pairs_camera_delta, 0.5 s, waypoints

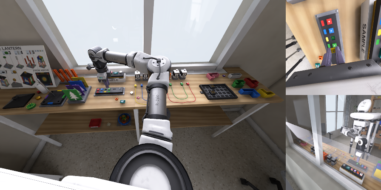R -252 -71 679, -1 68 73, -7 -73 68, 14. Base. Camera 526, 0 -67 -74

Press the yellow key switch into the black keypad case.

position x=-29 y=+14 z=+21 rotation rx=+0.0 ry=+0.2 rz=+0.7 grip=-14
